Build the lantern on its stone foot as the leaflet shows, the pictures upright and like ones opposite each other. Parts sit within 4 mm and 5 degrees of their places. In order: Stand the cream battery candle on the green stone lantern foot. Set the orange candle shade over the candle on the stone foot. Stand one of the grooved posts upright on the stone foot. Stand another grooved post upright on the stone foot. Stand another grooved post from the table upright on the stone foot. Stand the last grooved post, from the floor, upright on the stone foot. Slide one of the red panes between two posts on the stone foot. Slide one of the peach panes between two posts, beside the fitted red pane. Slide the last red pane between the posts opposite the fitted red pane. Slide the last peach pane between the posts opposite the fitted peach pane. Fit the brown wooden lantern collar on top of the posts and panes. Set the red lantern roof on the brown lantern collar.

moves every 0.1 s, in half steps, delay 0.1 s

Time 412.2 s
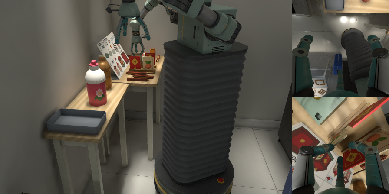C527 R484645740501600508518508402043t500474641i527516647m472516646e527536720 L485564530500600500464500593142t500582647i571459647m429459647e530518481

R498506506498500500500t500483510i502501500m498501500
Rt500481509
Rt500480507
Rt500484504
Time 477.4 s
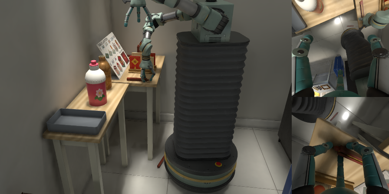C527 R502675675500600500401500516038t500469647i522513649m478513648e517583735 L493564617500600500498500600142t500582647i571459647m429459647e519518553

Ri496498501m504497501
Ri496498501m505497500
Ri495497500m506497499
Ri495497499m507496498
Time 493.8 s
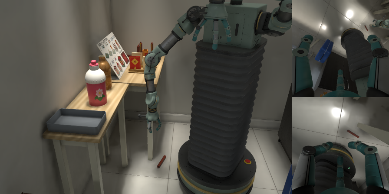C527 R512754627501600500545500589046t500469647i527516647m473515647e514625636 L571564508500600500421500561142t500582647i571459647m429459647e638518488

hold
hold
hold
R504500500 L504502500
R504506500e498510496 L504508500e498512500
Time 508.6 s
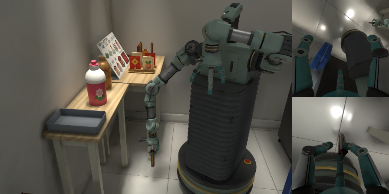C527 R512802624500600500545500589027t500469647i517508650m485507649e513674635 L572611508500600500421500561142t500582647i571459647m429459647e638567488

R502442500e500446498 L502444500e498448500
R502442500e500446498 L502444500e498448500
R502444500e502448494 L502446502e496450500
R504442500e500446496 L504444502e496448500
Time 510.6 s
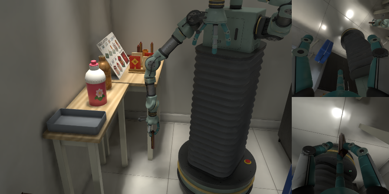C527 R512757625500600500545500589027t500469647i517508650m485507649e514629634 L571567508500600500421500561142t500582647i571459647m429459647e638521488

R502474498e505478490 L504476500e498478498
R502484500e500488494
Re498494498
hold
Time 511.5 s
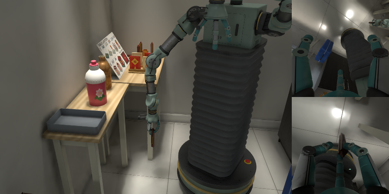C527 R512755624500600500545500589027t500469647i517508650m485507649e515626633 L572564508500600500421500561142t500582647i571459647m429459647e638518488

R498418504
R496386502e430408564
R494360500e426388568
R494346500e430378564
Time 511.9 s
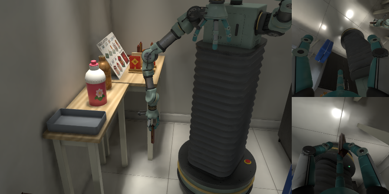C527 R511745625500600500545500589027t500469647i517508650m485507649e508617642 L571564508500600500421500561142t500582647i571459647m429459647e638518488

R496340502e440376565
R496338504e452378563
R498338504e464378566
R498340506e478384569
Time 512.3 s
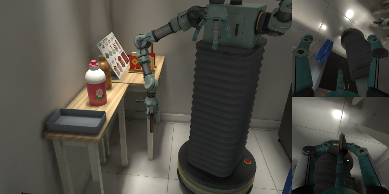C527 R510720625499600500545501589027t500469647i517508650m485507649e497597653 L572564508500600500421500561142t500582647i571459647m429459647e638518488

R498340506e492390576
R498340506e506398580
R498340506500502498500e517404585
R498340504
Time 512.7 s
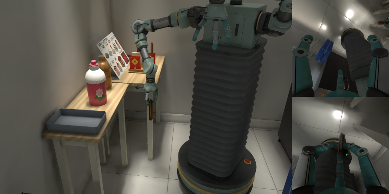C527 R508693625499600500545501589027t500469647i517508650m485507649e495578666 L572564508500600500421500561142t500582647i571459647m429459647e638518488

R496340504500506498500
R494340502502510498500
R492340504502516498500
R490342501502520498500
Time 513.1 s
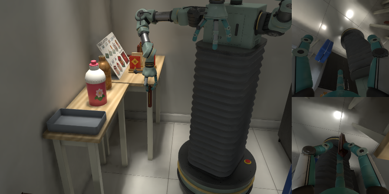C527 R507664626499600499548501588027t500469647i517508650m485507649e503564685 L572564508500600500421500561142t500582647i571459647m429459647e638518488

R488342501500524498500
R484342499500528498500
R482340499500534498500
R482340499502538498500
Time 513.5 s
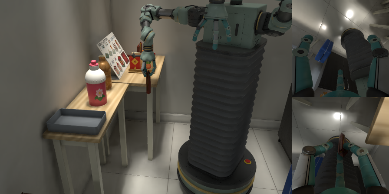C527 R504642626499600499558501581027t500469647i517508650m485507649e510561693 L572564508500600500421500561142t500582647i571459647m429459647e638518488

R482340497502540498500
R480342497500538498500
R482346495500538498500e479494479
R484356495500536498500e474496470
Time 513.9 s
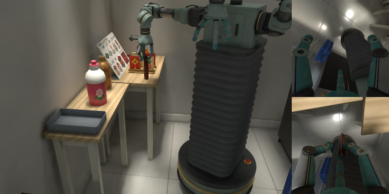C527 R500616626499600500574501567027t500469647i517508650m485507649e512559696 L572564508500600500421500561142t500582647i571459647m429459647e638518488

R488382495500528498500
R492412496500522498500
R496446496
R500472498
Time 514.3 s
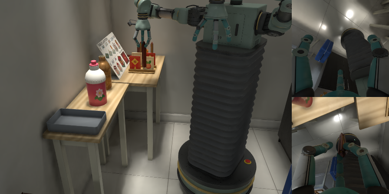C527 R498595626499600500586501552027t500469647i517508650m485507649e508558691 L571564508500600500421500561142t500582647i571459647m429459647e638518488

hold
hold
hold
hold
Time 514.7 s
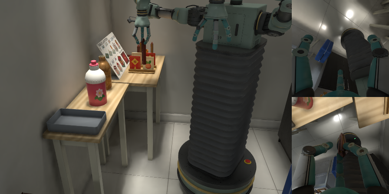C527 R497593625500600500586500551027t500469647i517508650m485507649e508557691 L572564508500600500421500561142t500582647i571459647m429459647e638518488

hold
hold
hold
hold
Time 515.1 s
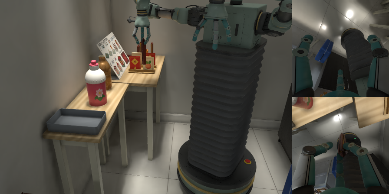C527 R497593625500600500586500551027t500469647i517508650m485507649e508557691 L572564508500600500421500561142t500582647i571459647m429459647e638518488

B500499497
B499497489
B497494477
B495490464
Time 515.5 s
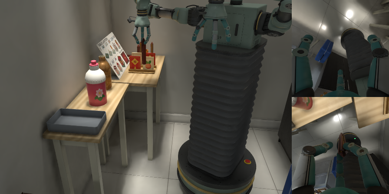C527 R497593627500600500587500550027t500469647i517508650m485507649e508557693 L570564508500600500422500562142t500582647i571459647m429459647e636518488

B494487453
B493484443
R502498504 B492482434
B490480428
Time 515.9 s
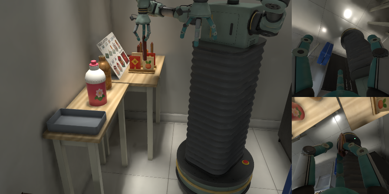C527 R499593649500600500593500538027t500469647i517508650m485507649e518557712 L556564522500600500430500572142t500582647i571459647m429459647e618518493

B489479423
B489478420
B490478420
B490479422
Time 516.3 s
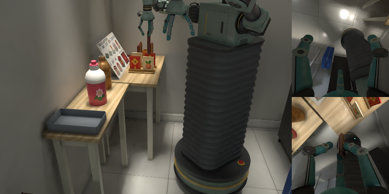C527 R507593685500600500599500517027t500469647i517508650m485507649e541557743 L535564549500600500448500585142t500582647i571459647m429459647e590518506

B490480426
B491481431
L504498496 B492483439
B493486448
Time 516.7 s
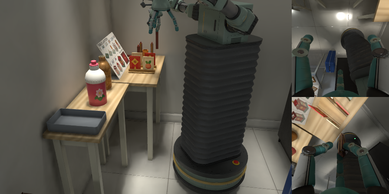C527 R523593718500600500600500495027t500469647i517508650m485507649e568557767 L520564579500600500468500595142t500582647i571459647m429459647e565518525

B495489459
B497492471
B498495484
hold
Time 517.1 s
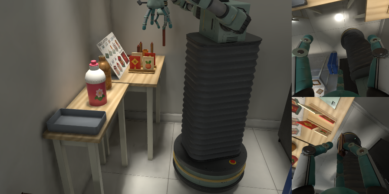C527 R536593735500600500598500482027t500469647i517508650m485507649e586557778 L515564598500600500480500598142t500582647i571459647m429459647e553518539

hold
hold
hold
hold
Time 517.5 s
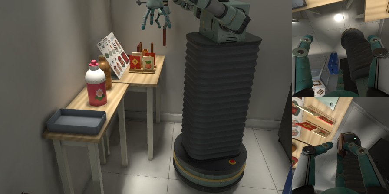C527 R537593736500600500598500481027t500469647i517508650m485507649e587557779 L515564598500600500481500598142t500582647i571459647m429459647e552518540

R495498510
R487502517
R468528536 L502498496
R451560555
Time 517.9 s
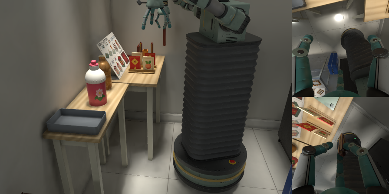C527 R536593737500600500598500481027t500469647i517508650m485507649e588557779 L515564599500600500481500598142t500582647i571459647m429459647e552518540

R436588573
R427602582
R425606586
R425608588
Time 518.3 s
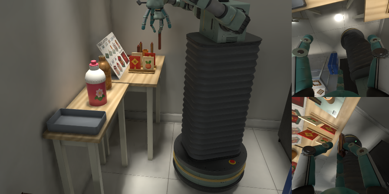C527 R526605748501600500598499481027t500469647i517508650m485507649e588558779 L515564599500600500481500598142t500582647i571459647m429459647e552518540

R427604584
R432598578
R447582559
R466562540
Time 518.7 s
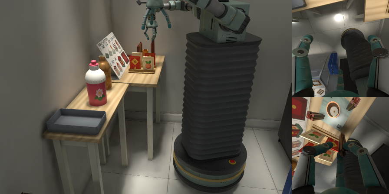C527 R514623762501600500598499481027t500469647i517508650m485507649e582559778 L515564599500600500481500598142t500582647i571459647m429459647e552518540

R483536521
R496516508
R500502502500502502500
hold
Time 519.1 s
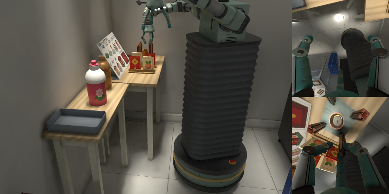C527 R509632767500600500598500481027t500469647i517508650m485507649e578560777 L515564599500600500481500598142t500582647i571459647m429459647e552518540

R502496498
hold
hold
hold
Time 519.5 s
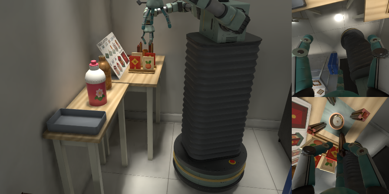C527 R509632767500600500598500480027t500469647i517508650m485507649e578560777 L515564599500600500481500598142t500582647i571459647m429459647e552518540

hold
hold
hold
hold
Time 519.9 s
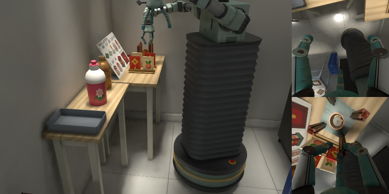C527 R509632767500600500598500480027t500469647i517508650m485507649e578560777 L515564599500600500481500598142t500582647i571459647m429459647e552518540

hold
hold
R502498498500498500500
R500504496500496500500
R498508494502494500500
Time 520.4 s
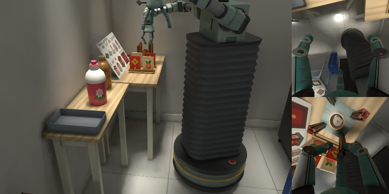C527 R509632767500600500598500481027t500469647i517508650m485507649e578561777 L515564599500600500481500598142t500582647i571459647m429459647e552518540

R500510494
R500510496
R502510498500500500500
R502510498
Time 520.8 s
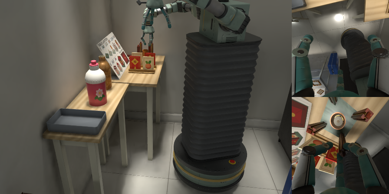C527 R508634767500600500599500483027t500469647i517508650m485507649e577561776 L515564599500600500481500598142t500582647i571459647m429459647e552518540

R504508498
R504508498
R504508498
R504510498
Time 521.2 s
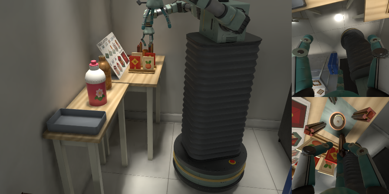C527 R508636767500600500599500483027t500469647i517508650m485507649e577561776 L515564599500600500481500598142t500582647i571459647m429459647e552518540

R504510498
R504510498
R502510498
R502508498
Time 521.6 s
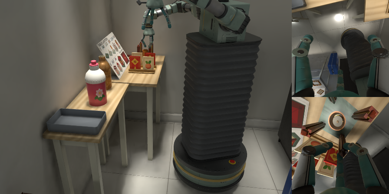C527 R509638767500600500599500483027t500469647i517508650m485507649e577561776 L515564599500600500481500598142t500582647i571459647m429459647e552518540

R502508498
R502508498
hold
hold
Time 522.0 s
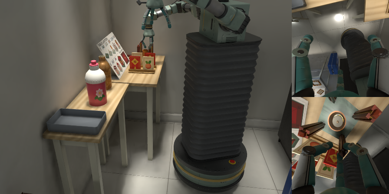C527 R509640767500600500599500483027t500469647i517508650m485507649e576562776 L515564599500600500481500598142t500582647i571459647m429459647e552518540

R504498498
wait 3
Ri497500499m503500499
Ri501500500m499500500
Rt500498500i501501500m498501500
Rt500496500i502502500m497502500
Rt500495500i503502500m497502500
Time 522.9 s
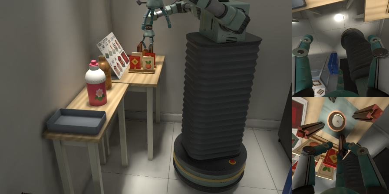C527 R509641767500600500599500483029t500469647i518508650m484507650e576562776 L515564599500600500481500598142t500582647i571459647m429459647e552518540

Rt500495500i508505499m493505499
Rt500499500i508506498m491506498
Rt500502500i505504498m494505498
Rt500505499i502502498m497503498
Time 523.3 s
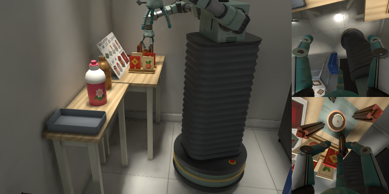C527 R509641767500600500599500483042t500464647i524512649m478511649e576562776 L515564599500600500481500598142t500582647i571459647m429459647e552518540

Rt500507500i500501499
Ri499500499
hold
hold
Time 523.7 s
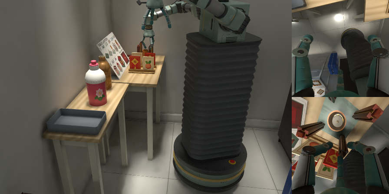C527 R509641767500600500599500483041t500471647i525514647m475514647e576562776 L515564599500600500481500598142t500582647i571459647m429459647e552518540

Rm501500500
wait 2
R502478498
R502456498500498500500
R500420496500486500500
R495400488500470500500
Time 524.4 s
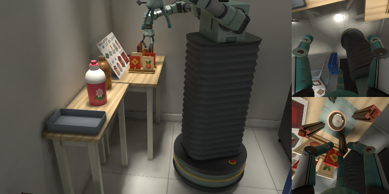C527 R509639767500600500599500483040t500472647i525514647m476514647e577561776 L515564599500600500481500598142t500582647i571459647m429459647e552518540

R480418463500446500500
R462454436500424500500
R445490411500408500500
R435508400500402500500e410506467 Le498500504
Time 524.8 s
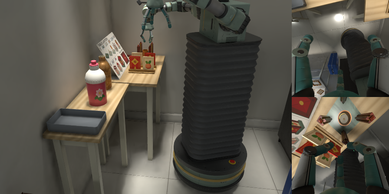C527 R506626762500600500600500508040t500472647i525514647m476514647e575560776 L515564599500600500481500598142t500582647i571459647m429459647e552518540

R434514396500400500500
R436514396500400500500
R438512396500400500500
R438514396500400500500
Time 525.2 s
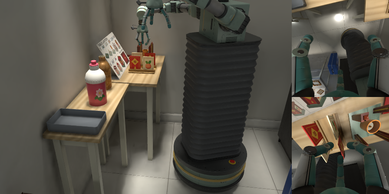C527 R495628746500600500580500560040t500472647i525514647m476514647e561561770 L515564599500600500481500598142t500582647i571459647m429459647e552518540

R438514398500404500500
R443516405500410502500
R456520427500430502500
R473522450500452502500
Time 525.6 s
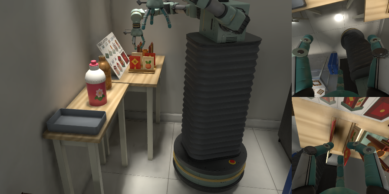C527 R484631729501600500536500593040t500472647i525514647m476514647e546563761 L515564599500600500481500598142t500582647i571459647m429459647e552518540

R487518475
R497508488500490500500
hold
hold
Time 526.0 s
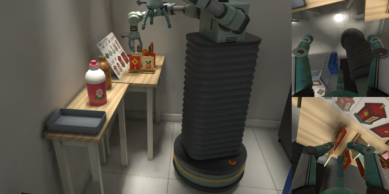C527 R480634723500600500516500599040t500472647i525514647m476514647e542564757 L515564599500600500481500598142t500582647i571459647m429459647e552518540

hold
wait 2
R502510498t500506500i495498500m504497500
R502526498
R502548498500500502500i496498500m504497500
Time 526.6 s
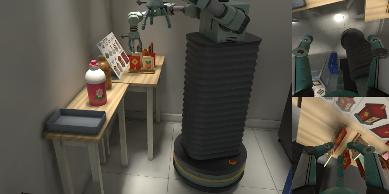C527 R480635723500600500515500599038t500473647i524514647m477514647e541564757 L515564599500600500481500598142t500582647i571459647m429459647e552518540

R502562498t500503499i497498499m503498499
R502560498t500507498i492495497m508496497
R504548498t500501500i499499500m501500500
R504528498
